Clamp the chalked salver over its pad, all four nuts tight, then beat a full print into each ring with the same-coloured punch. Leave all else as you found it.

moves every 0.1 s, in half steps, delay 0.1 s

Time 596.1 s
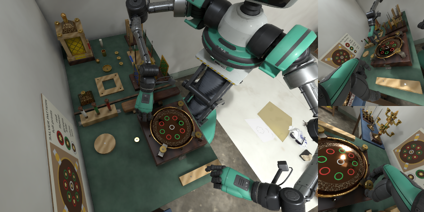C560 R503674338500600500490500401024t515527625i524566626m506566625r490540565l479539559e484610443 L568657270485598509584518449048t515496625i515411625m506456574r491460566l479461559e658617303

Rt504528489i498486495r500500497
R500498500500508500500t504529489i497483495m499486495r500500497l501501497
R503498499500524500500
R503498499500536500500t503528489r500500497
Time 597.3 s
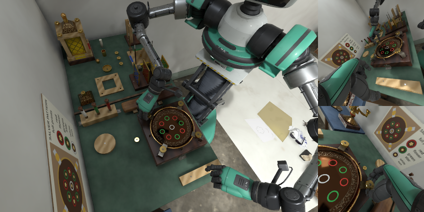C560 R503674338500600499439500421021t513529624i523565625m505565625r490541557l479540552e485614437 L568657270485598509584518449048t515496625i515411625m506456574r491460566l479461559e658617303

R500498500502540501500t506529488r500502499l500501499
R500498500500540500500
R500498500500540500500
R500498500502540501500
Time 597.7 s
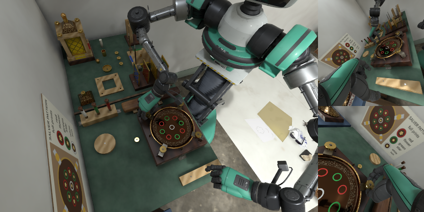C560 R503674338501600499417500444021t513529624i523565625m505565625r490543556l478542551e487616430 L568657270485598509584518449048t515496625i515411625m506456574r491460566l479461559e658617303

R500498500502540501500
R500498500501534503500e512502468
R500498500499524502500
R500496500500516500500t509529489
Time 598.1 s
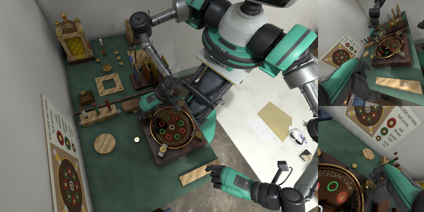C560 R503674338500600500406500466021t511529624i524565625m505565625r490543556l478542551e489618424 L568657270485598509584518449048t515496625i515411625m506456574r491460566l479461559e658616303

R500496500500514500500
R500498500500514500500t511529489
R500498500500514500500
R500498500502518501500
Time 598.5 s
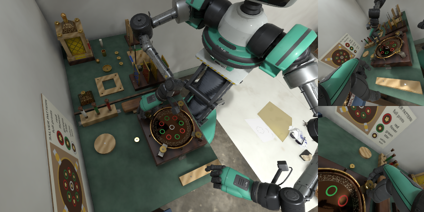C560 R503674338500600499403500476021t510529624i524565625m505565625r490543556l478542551e490618422 L568657270485598509584518449048t515496625i515411625m506456574r491460566l479461559e658616303

R500498500502528501500
R501498498500528500500t512529488
hold
R500500500500498500500
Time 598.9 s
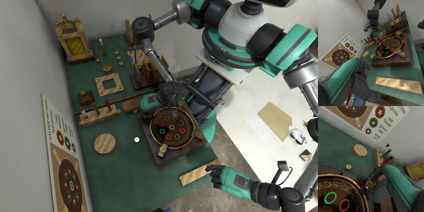C560 R503674338500600500400500492020t510529624i524565625m505564625r490543556l478542551e492620418 L568657270485598509584518449048t515496625i515411625m506456574r491460566l479461559e658616303

hold
Rt513529488i497484494
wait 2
Rt510524492i498486496m500490496
Rt504509498i499495499m500496499
Rt500499500i500501500m500501500
Rt500499500i500501500m500501500
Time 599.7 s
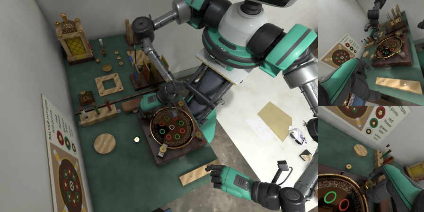C560 R503674338499600500401499489022t512528624i524566626m505564625r490543556l478542551e492620418 L568657270485598509584518449048t515496625i515411625m506456574r491460566l479461559e658616303

Rt501499500i500502500m500502500
Rt501499500i500502500m500502500
Rt502495500i500505500m500505500r500499501l500500501
Rt503493500i500505500m501507500r500498503l500498504
Rt504493500m501505500r500498507l500499503
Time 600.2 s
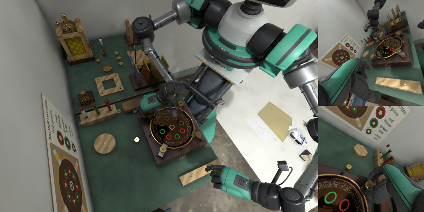C560 R503674338500600500401500489030t512524624i524570626m505569625r490543556l478542551e492620418 L568657270485598509584518449048t515496625i515411625m506456574r491460566l479461559e658616303

Ri500501500m501502500r500500505l501498505
Rt502499500r500499503l501500502
R500498500t500501501r500500502
R500498500500496500500t499502501r500500502l500500502
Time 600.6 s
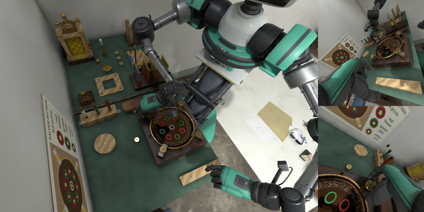C560 R503674338500600500401500489038t516519624i524572626m506572625r490541562l479540556e492620418 L568657270485598509584518449048t515496625i515411625m506456574r491460566l479461559e658616303

R500498500500466500500t499502500r500500502
R499500502501430498500r500500502
R497498503501408498500l500500502e467474578
R497498503499402497500r500499501
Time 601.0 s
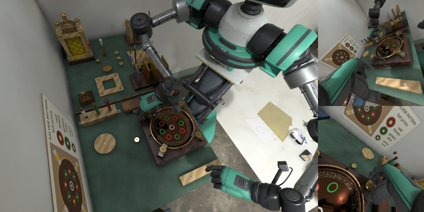C560 R503674338500600501409500459036t515521624i524572626m506572625r490541564l478540558e490618423 L568657270485598509584518449048t515496625i515411625m506456574r491460566l479461559e658616303

R499500502499402497500r500499501
R500500500499404497500r500499501e483476568
R500500500499404497500l501499501
R500498500499406497500
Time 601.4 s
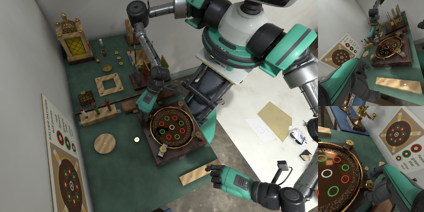C560 R503674338500600501455501411036t515521624i524572626m506572625r490540566l478540559e485614438 L568657270485598509584518449048t515496625i515411625m506456574r491460566l479461559e658616303

R498498499498436499500
R498496499
hold
R500498500499500497500
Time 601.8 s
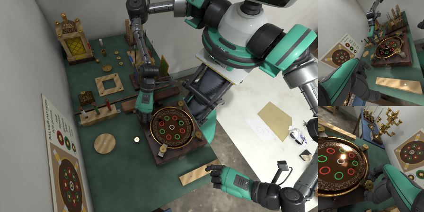C560 R503674338499600500490500400036t515521624i524572626m506572625r490540566l479539560e484611443 L568657270485598509584518449048t515496625i515411625m506456574r491460566l479461559e658616303

R500500500
R499500502500500500500
hold
R500500500t500502500i500497500m500498500
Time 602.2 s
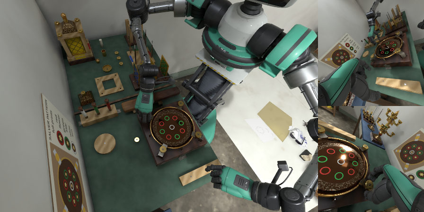C560 R503674338500600500491500400036t515521624i524572626m506572625r490540566l479539560e484611443 L568657270485598509584518449048t515496625i515411625m506456574r491460566l479461559e658616303

Rt500507500i500491500m500493500
R502502501500502500500t500511500i500487500m500489500
Rt500511500i500491500m500489500
R501500503t501502500i499497499m500500499
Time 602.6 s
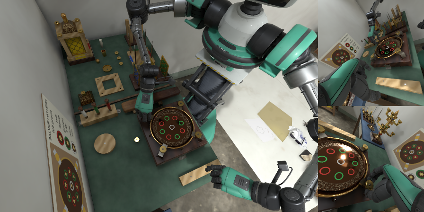C560 R503674338500600500490500401024t514527625i524565626m506565626r490540566l479539560e484611443 L568657270485598509584518449048t515496625i515411625m506456574r491460566l479461559e658616303

Rt502514496i498493497m500496497r500501498l500501498
Rt503525490i497487494m499490494r500500497l501500497
Rt503526490i498485495m499488495
Rt503518494i498488496m500492497r500500497l501500497
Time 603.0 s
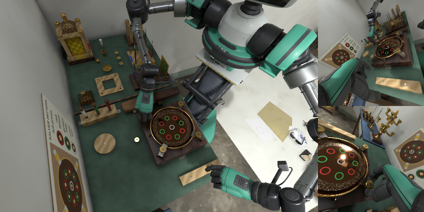C560 R503675338500600500490500401022t514529624i524565625m506565624r490540564l479539558e484611444 L568657270485598509584518449048t515496625i515411625m506456574r491460566l479461559e658616303

R500498500500510500500r500500497
R500498500500522500500l500500498
R502498501500530500500r500500497l500500498e501500492
R502498501499530502500t504521493i498487496m499490496l500500498
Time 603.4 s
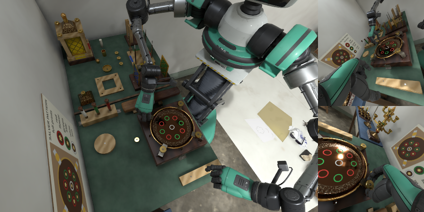C560 R503675338500600500480500402022t513529624i524565625m506566625r490540561l479539555e484612443 L568657270485598509584518449048t515496625i515411625m506456574r491460566l479461559e658616303

R500498500499530502500t506524491i498486495m499488495r500501497l500501498
R500498500500530500500t508526490i498484495m499486495l500501498
R500498500500530500500i497485495m500486494
R500498500500530500500t511526490r499501498l500501498
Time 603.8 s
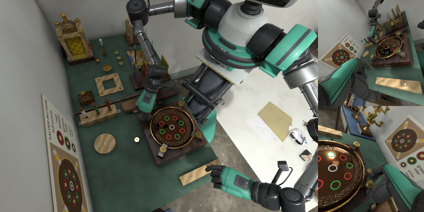C560 R503675338500600500461500408021t510529623i525563625m506566625r491541558l479540552e484612441 L568657270485598509584518449048t515496625i515411625m506456574r491460566l479461559e658616303

R498498499500532500500
R498498499502530501500
R499498502502520501500t514527489r500502499l500501500
hold
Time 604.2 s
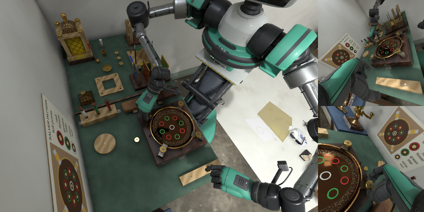C560 R503675338500600500443500418021t509529623i524564625m507565624r490541556l478541551e485614438 L568657270485598509584518449048t515496625i515411625m506456574r491460566l479461559e658616303

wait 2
R503498499500502500500t508515496i498491497m499493498
Rt501501500i500499500m500499500
Rt500499500i500501500m500501500
Rt501499500i500502500m501502500
Rt501499500i500502500m500502500
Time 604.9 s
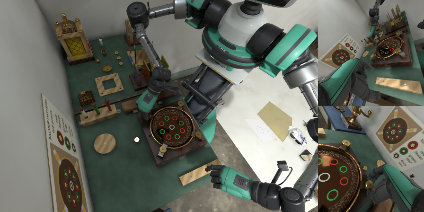C560 R503674338500600500441500419023t508527623i525565626m506566625r490543556l478542551e485614437 L568657270485598509584518449048t515496625i515411625m506456574r491460566l479461559e658616303

Rt501498500i500503500m500502500
Rt503494500i500506500m500506500r500499502l500499501
Rt505494501m500507500r500498506l501498505
Rt505496501i499504500m500505501r500499504l500499503
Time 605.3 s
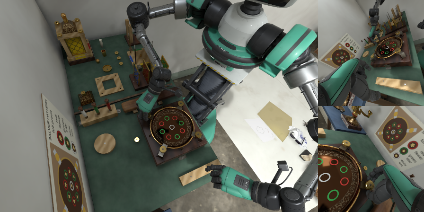C560 R503674338500600500441500419030t510525623i525569625m506569625r490543556l478542551e485614437 L568657270485598509584518449048t515496625i515411625m506456574r491460566l479461559e658616303

Rt503499501i499501500m500500501r500497504l501498505
Rr500498504l500499504
Rt501501500
R499498502500486500500
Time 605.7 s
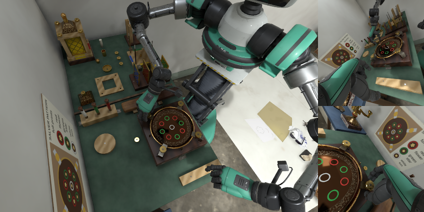C560 R503674338500600500441500419037t514521624i524572625m507573626r490540562l478539557e485614437 L568657270485598509584518449048t515496625i515411625m506456574r491460566l479461559e658616303

R499498502500458500500r500500502l501500502e494484525
R497498501500436500500l501500501
R497500501501426498500r500501501
R497500501499438497500r500501501
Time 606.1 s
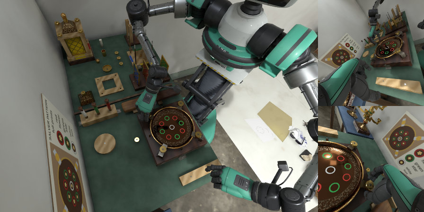C560 R503674338500600501463500407036t515521624i524572625m507572626r490539565l479539559e484612441 L568657270485598509584518449048t515496625i515411625m506456574r491460566l479461559e658616303

R498498499498466499500
hold
hold
Rt500502500i500498500m500497500
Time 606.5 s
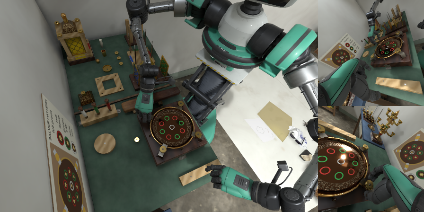C560 R503674338500600500491500400036t515522624i524572625m507572626r490540566l479539559e484611443 L568657270485598509584518449048t515496625i515411625m506456574r491460566l479461559e658616303

Rt500507500i500492500m500492500
Rt500511500i500488500m500487500
Rt500511500i500488500
Rt501500500i500499500m500498499
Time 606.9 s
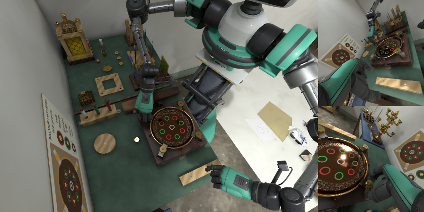C560 R503674338500600500490500400024t515527625i524565626m507565627r490540566l479539559e484611443 L568657270485598509584518449048t515496625i515411625m506456574r491460566l479461559e658616303

Rt501512496i499495497m499494496r500500499l500500499
Rt502524492i498490496m499489494r500500497l500500497
R501500503500502500500t503531488i498485495m499485493
R502498501500512500500i498485495r500500497
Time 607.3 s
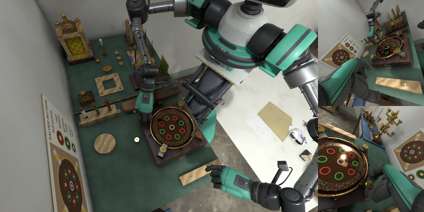C560 R503674338500600500490500400022t515528624i524565625m506565625r490540565l479539558e484611443 L568657270485598509584518449048t515496625i515411625m506456574r491460566l479461559e658616303

R502498501500524500500t503530488i497483494m499484493r500500497l501501498
R502498501500530500500l501501498e501500492
R502498501500530500500m500483493r500500497l501501498
R500498500499530502500t507529489r500500497l500500498
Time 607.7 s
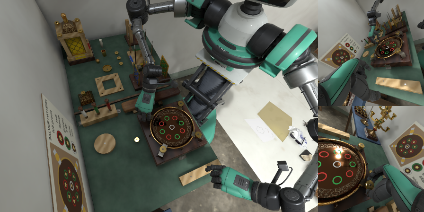C560 R503674338500600500477500403021t512529624i524564625m505565625r490540561l479540555e484611443 L568657270485598509584518449048t515496625i515411625m506456574r491460566l479461559e658616303

R500498500499530502500
R500498500500530500500t510530488i497485495r500501497l500500498
R500500500500530500500
R499500502500530500500t513530488m498482492l500501498
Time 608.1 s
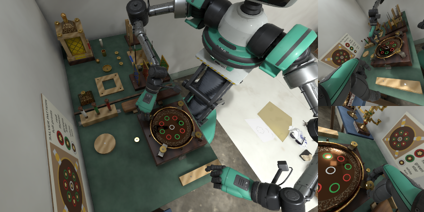C560 R503674338500600500457500409020t509529624i524563625m507565626r491540558l479540553e484613440 L568657270485598509584518449048t515496625i515411625m506456574r491460566l479461559e658616303

R499498502502528501500
R497498501502520501500t515530488r499501499
hold
Rt517531488r499502499l500501499
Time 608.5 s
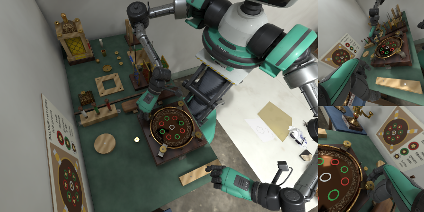C560 R503674337500600500442500418020t508529623i524562625m507566626r490541556l478541551e485614437 L568657270485598509584518449048t515496625i515411625m506456574r491460566l479461559e658616303

hold
hold
Rt518531487m498481491 Lt500501500i501497500m500501504r499500501
Lt500506500i502492500m499498520r499501514l501502505
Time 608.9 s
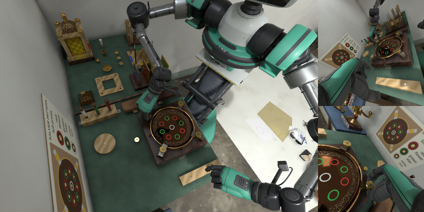C560 R503674337500600500442500419021t509529624i524562625m507566626r490543556l478542551e485614437 L568657270485598509584518449048t515496625i515411625m506456574r491460566l479461559e658616303

Lt500512500i504488500m498477543r498489539l501499526
Lt500514499i505489500m498445546r497457554l497476546
Lt500510498i504493499m499446530r498435541l492442540
Li502496499m500463509r499450518l492436517
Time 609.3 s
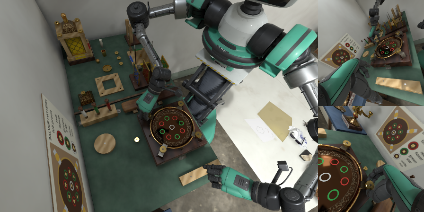C560 R503674338500600500442500418021t511528624i524563625m505565626r490543556l478542551e485614437 L568657270485598509584518449084t515509624i520397625m504423623r488439615l478453597e658616303

Rt517532487i497484494m500482492 Lm500482500l495459499
Lm500491500r500488498l500483493
Lm500494500
Ll501496498
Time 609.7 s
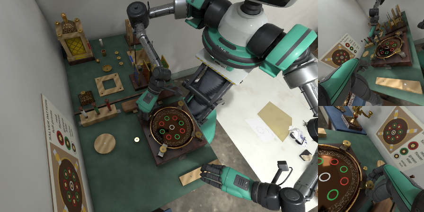C560 R503674338500600500442500418020t517528624i525563625m505565625r490543556l478542551e485614437 L568657270485598509584518449096t515512623i521395624m504395626r487397622l472398604e658616303

Rt503528488i496484494 Ll500499500
Rt489515494i497486495m501483493
Rt488505499 Ll500500501
Rt489504499
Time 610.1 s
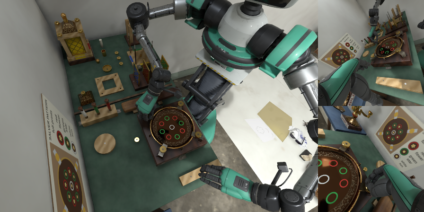C560 R503675336500600500442500419000t530553616i523558624m505560624r490543556l478542551e485614436 L568657269485598510584518449096t515512623i521394624m504394626r487393622l472396603e658616303

R501498504500500500500t489503499i498489496m500487494
hold
R502498507t489506498i498488496m499486494 Ll500501501
hold
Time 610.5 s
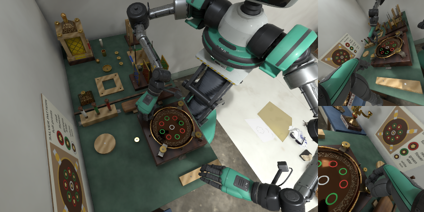C560 R503674336500600500442500419000t530551617i523557624m506559625r490543556l478542551e485614436 L568657269485598509584518449096t515512623i521394624m504394626r487393622l472396602e658616303

Rt492506498m499486494 Lt500495502i500501501m500501500r500501500l500500501
R503498511t491501500i499492497m500490495r500500501l500499501 L494500513498502499500i500505501m500505500r500505500l500503501
R503500516t489486505i501504500m501502499r500499504l501499503 L486502525499504497500
R505500516t487472507i501514501m501512500r500498509l501498507 L470508547495508494500m500504500r500504500
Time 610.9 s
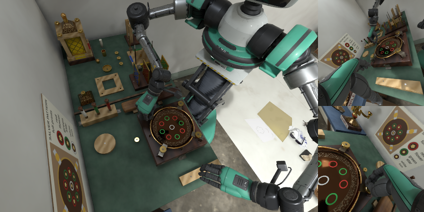C560 R503674336500600499442499419000t529551617i523557625m506559625r490543556l478541551e485614436 L567658270485599509584517449096t515508624i521398625m504397625r487396622l472400604e658616303

R503498516t487470507m500513500r500498506l501498505 L457512568494510492500t500495501i500503501m500499500r500502500
R501488515t485464507i501514500m500515500l500499502 L446516586492514491500t500501500i500501500m499500500r500501500
R497482516t482462505i500507500m500508500r500500502l500500502 L437518591493516489500t500499500i500502500m500501500
R478460510497504495500t484470501m500503500l500500502 L433518592491516489500t500496501i500503501m500503500
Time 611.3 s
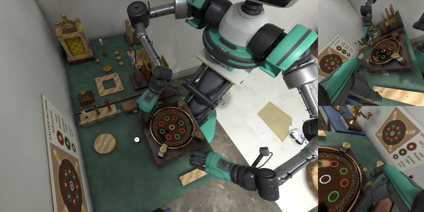C560 R503672338500600500441500419033t519525623i524572625m506574625r490541563l478539556e485614437 L559661284491599506580511441091t515505625i521401626m504398625r487399622l473403606e655618302

R454434506492508491500t496495500m500499500r500500502 L436516591490516491500t500501500i500498500m500501500e452510493
R432422508490512486500t503507500r500500502l500500502 L437512591492516491500i500498500e446506493
R420420513486514483500t505512501 L439504594492516491500
R407430517483516480500l501500501 L436502595490516491500
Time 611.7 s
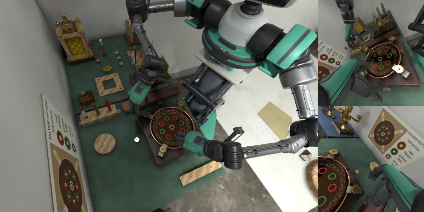C560 R495662339505600495437500422048t511512624i523574625m506575625r490541565l478539559e484610443 L547664300498600501574502433091t515505625i521400626m504400625r487399622l473403606e644621301

R396446517479520479500e500484554 L436502595490516493500
R389468519477520480500e503492551 L436502595490516493500
R385486520475522479500e504500545 L437500593490516491500
R384500522475522479500 L437502593490516491500
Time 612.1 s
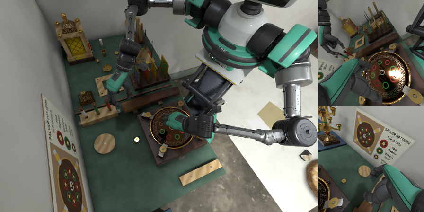C560 R472650342519596478427499432041t515519624i523574625m506574625r490541566l479539560e483606454 L533664322505600493565491424092t515507625i521400626m504400625r487399622l473402606e629623301

R383502519474522481500 L436502595490518493500
R385504520473522481500 L436502595489518494500
R385502520472522483500 L436502595489516494500
R384502522471524485500 L439500594489516494500e404484545
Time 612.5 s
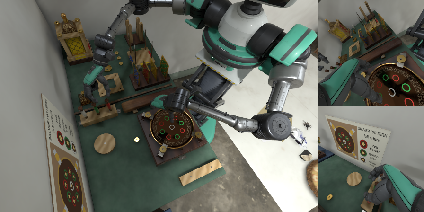C560 R449650344528586458417500444040t515519624i523574625m506574625r490541566l479539560e484609459 L520665341510598485554482418092t515507625i521400626m504400625r487399622l473402606e609623306

R386504521471522485500 L438500596487516494500
R404526518475520488500 L439502594487516494500
R429558513482516492500 L438504596489516494500
R460586506489508494500 L442512591491516495500e420478580
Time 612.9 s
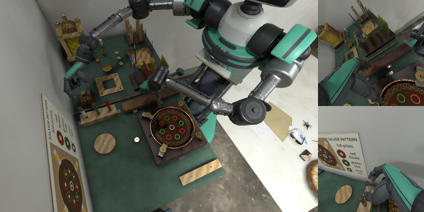C560 R429651347529575441410500456040t515519624i523574625m506574625r490541566l479539560e485613457 L509665357512596476545473415092t515507625i521400626m504399625r487399622l473402606e589620317

R485598501 L448526584490514497500e430466576
R498586499 L463552556492510498500e455474557
R503562499 L484578524e480504531
R503530499 L497576501
